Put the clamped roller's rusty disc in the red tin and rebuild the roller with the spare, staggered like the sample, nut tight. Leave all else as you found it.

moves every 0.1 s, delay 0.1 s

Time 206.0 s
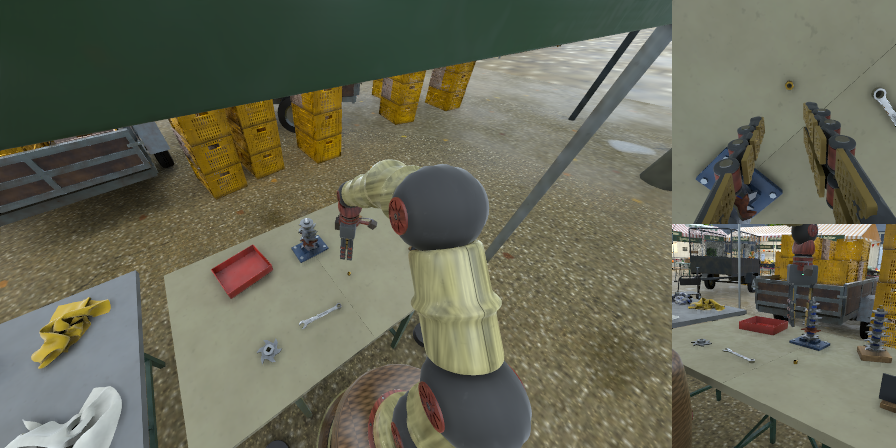C546 R509673387500600501476501403040e530547301

R484468512499517501500
R482472515500517500500
R479475517500517500500
R477478518500517501500
R474481520500518501500
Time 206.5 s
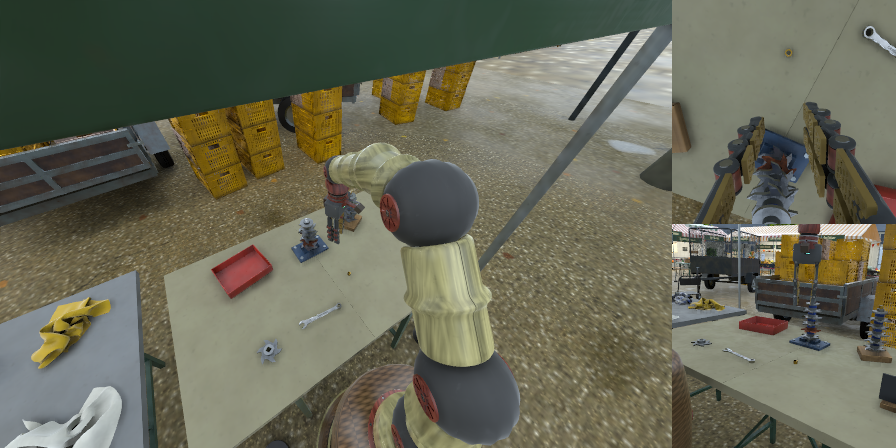C546 R498659396500600500446500416040e526548304

R472484522500518500500
R470488523500517500500
R468492525500517501500
R465495527500517501500
R465499528501517501500
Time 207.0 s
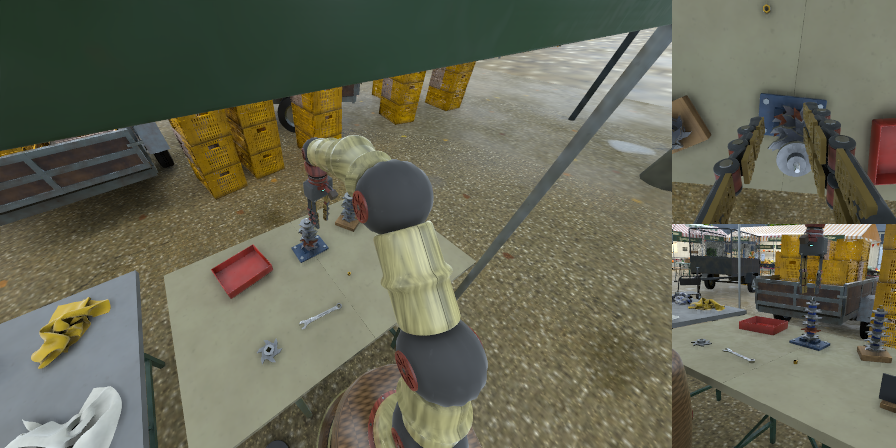C546 R480653410500600499421500438040e517555316

R469507524501517501500
R476514518501516501500
R487518510501511501500
R497519503501505501500
R502516499
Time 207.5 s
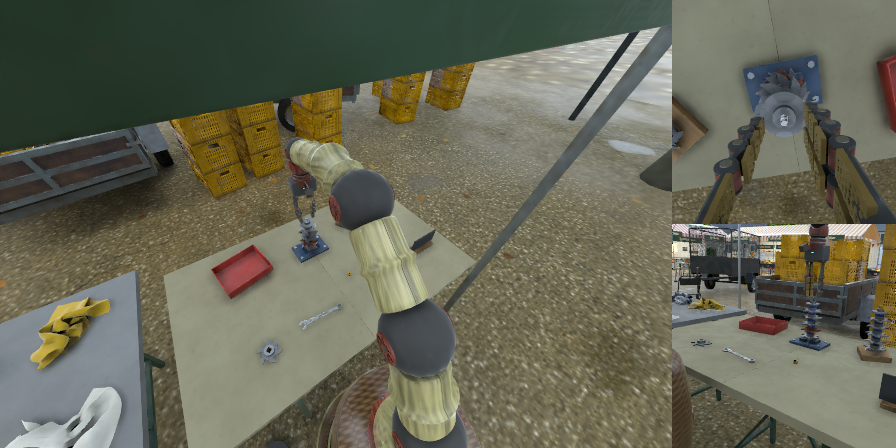C546 R469661418500600500409500459040e511565325

R502511499
R502505499500500500500
hold
hold
R501498499500500500460
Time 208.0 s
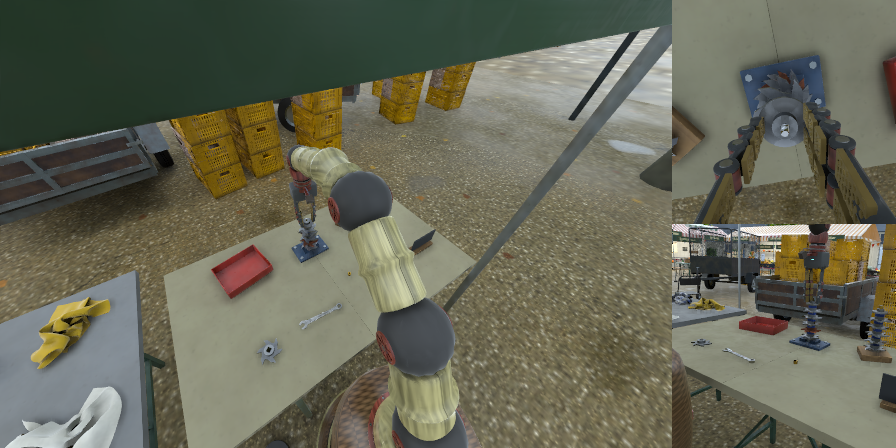C546 R469665418500600500409500459040e510566326

hold
hold
hold
hold
hold
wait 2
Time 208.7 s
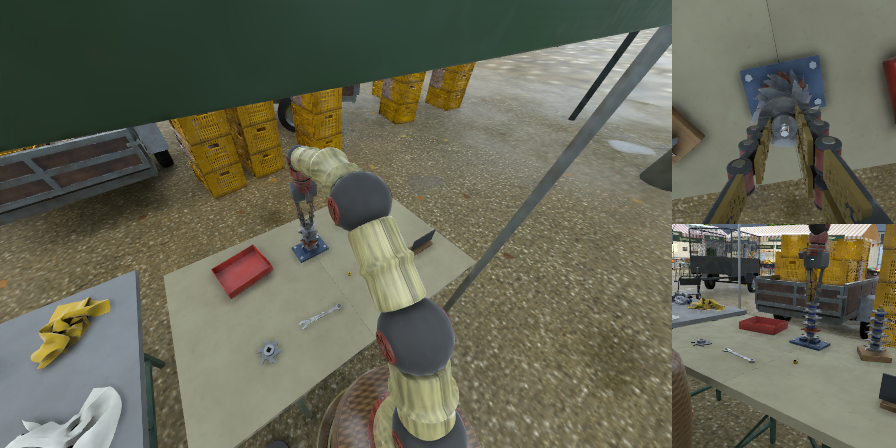C546 R469665418500600500409500459024e510566326

hold
hold
hold
hold
R501488499
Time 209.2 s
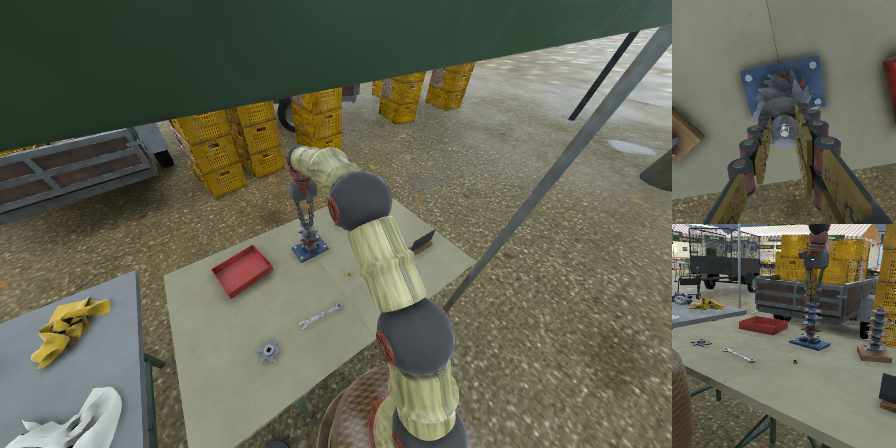C546 R469665418500600500409500459023e510566326

R502476499
R502466498
R502464493
R502469478
R503477462
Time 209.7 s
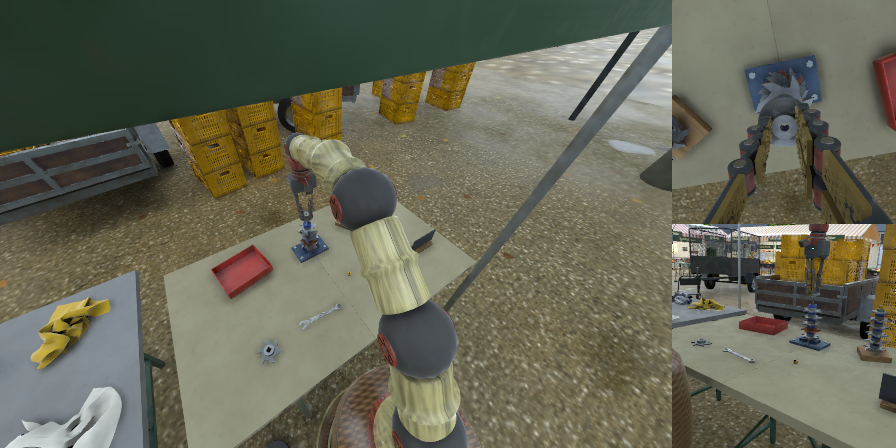C546 R469652416500600500409500459023e512559320

R504487452
R505497449
R505507450
R504514453
R503520455
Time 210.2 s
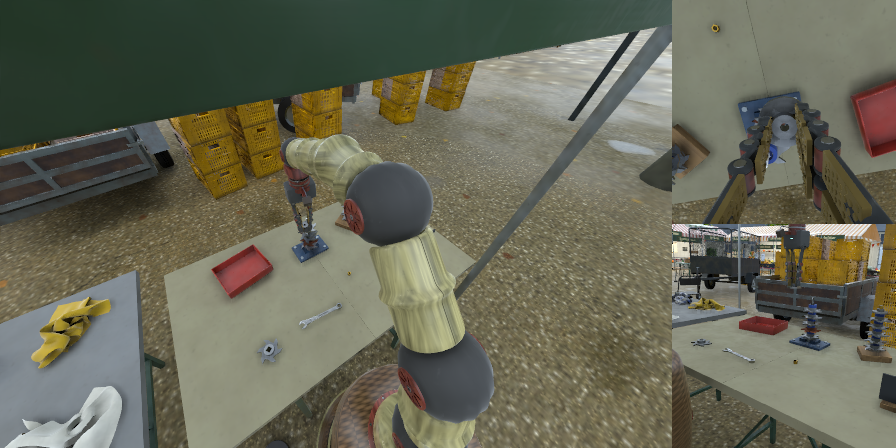C545 R471650391500600501409500459023e517547301

R504525458
R503532462
R503537468
R503541474
R503544479
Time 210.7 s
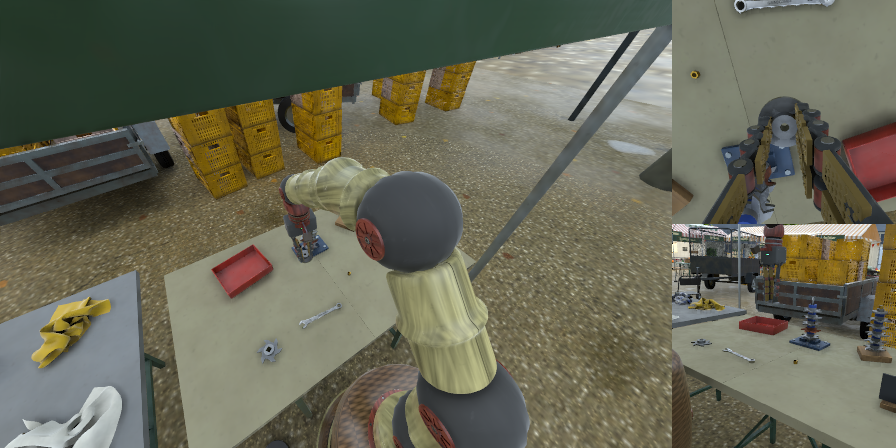C545 R472668371500600500409500459023e518546294

R502546484
R502547487
R502545491
R502542493
R501535496
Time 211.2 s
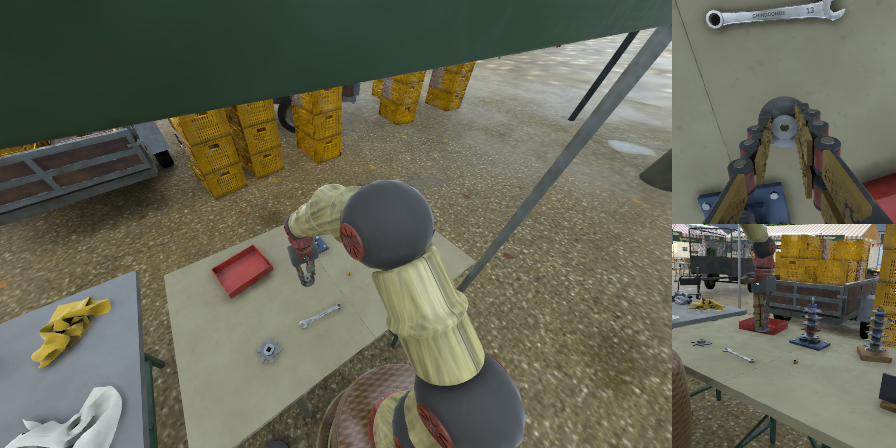C545 R472694364500600500409500459023e513554301

R501528497
R501520499
R501515499
R501509500
R501506499501500500512
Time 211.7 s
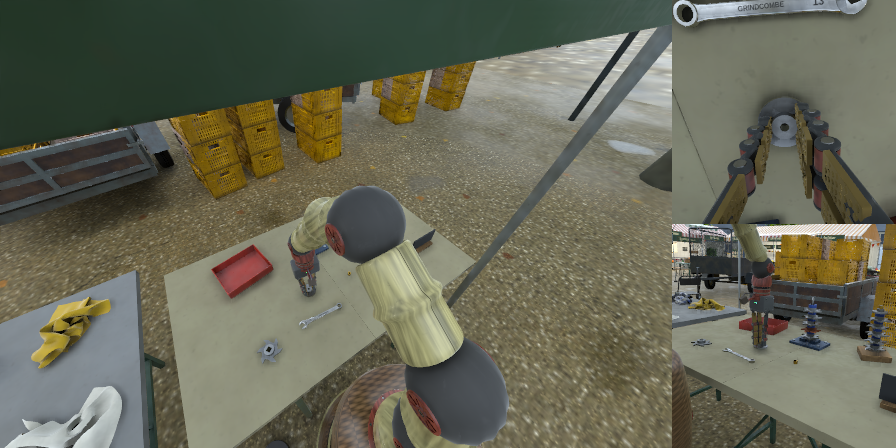C546 R472707363500600500409500459023e509559306

R502503499
hold
hold
hold
hold
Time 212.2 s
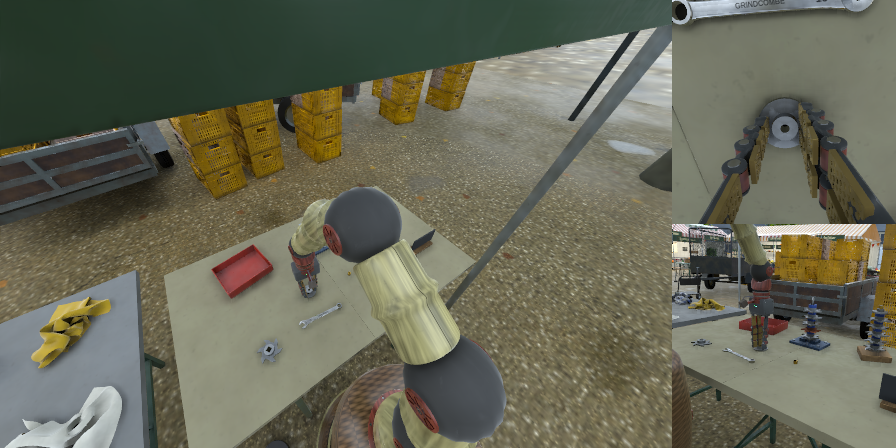C545 R473709363500600500409500459035e509559306

hold
hold
R501487499
R501474499500500501513
R501460500
R501452502
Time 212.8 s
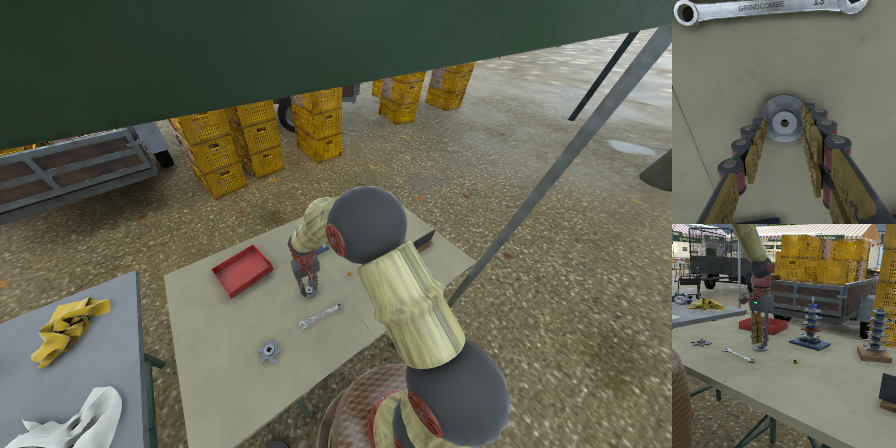C546 R473702363499600500409500459035e512555301

R500447505
R500447508
R500448514
R499449520
R499453527
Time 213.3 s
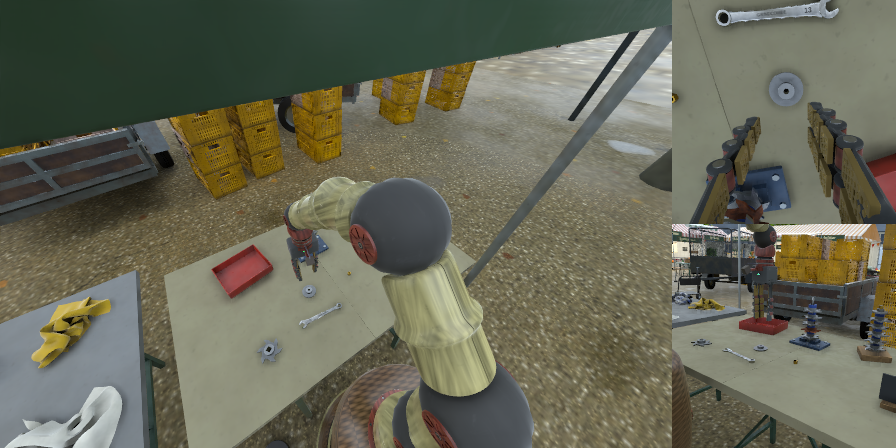C545 R472675368499600501409500459048e518546294

R499459534
R499466540
R499472544
R498480548
R498486550
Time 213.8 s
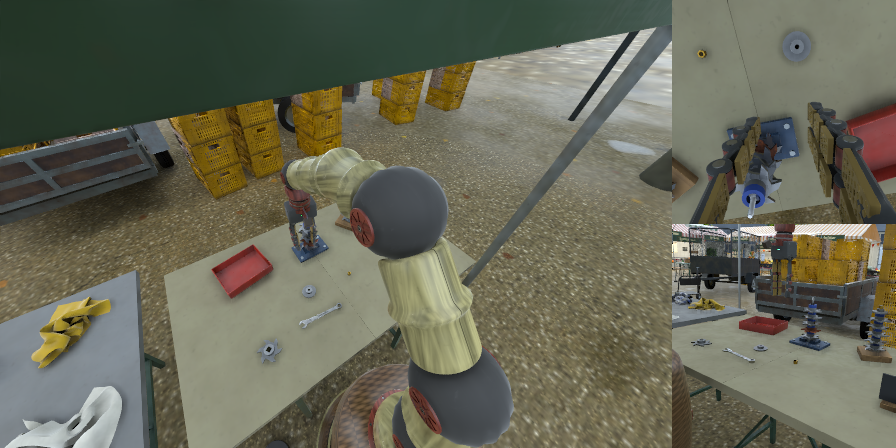C545 R471656389499600500409499459048e516549304

R498492552
R498498551
R499509545
R499519536501500500500
R500526520
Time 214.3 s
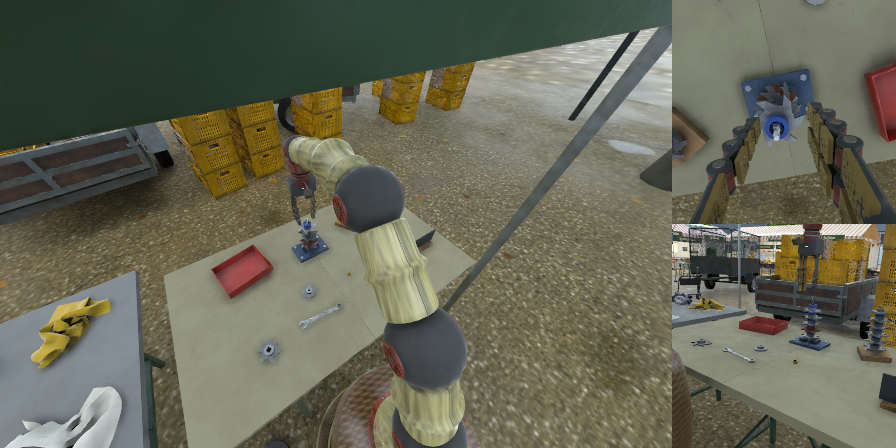C546 R469656415500600499409499459048e511563323

R501528506
R502524499
R501518498
R501514499
R501512499
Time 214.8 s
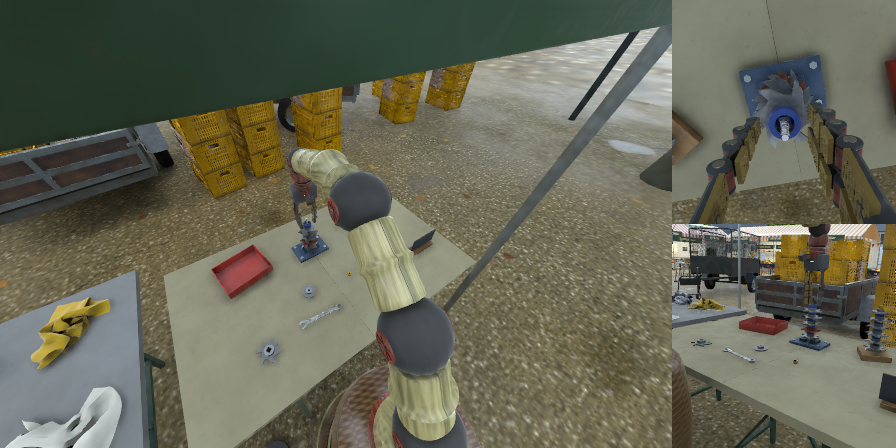C546 R469669418500600500409500459048e510567327

R501506500
hold
hold
R502498498500500500460
R502499499500500500460
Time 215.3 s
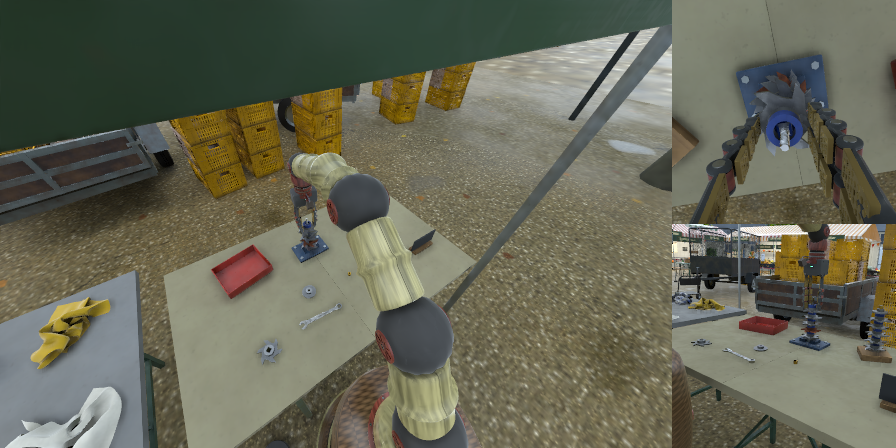C546 R469672418500600500409500459048e510568327

R501499499500500500460
R501498499
R501497499500500500460
R501498499500500500462
hold
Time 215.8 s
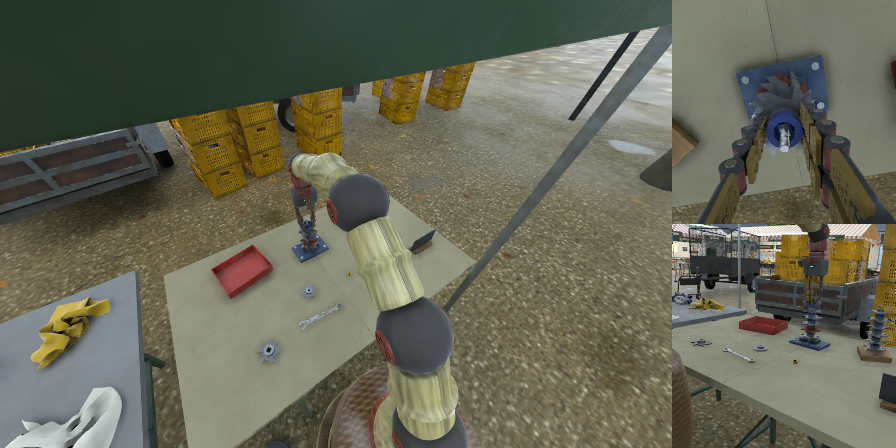C546 R469672418500600500409500459033e510568327

hold
hold
R502498499
hold
hold
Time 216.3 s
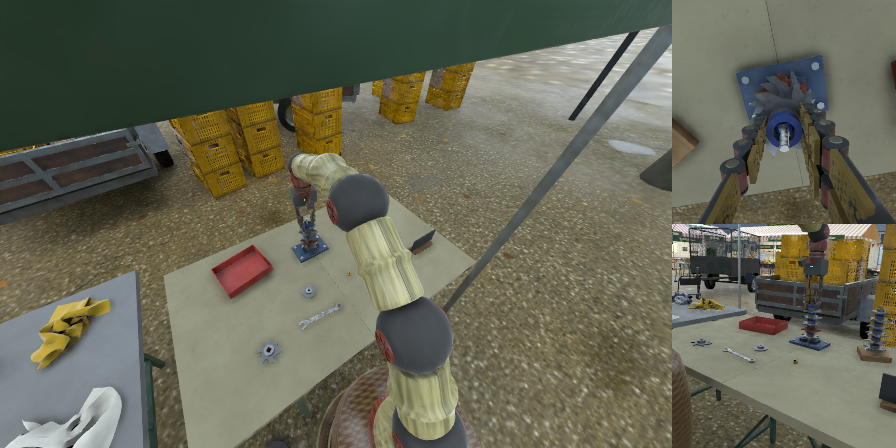C546 R469672418500600500409500459032e510568327

R502487499
R502474499
R502463499
R501460498
R499458495
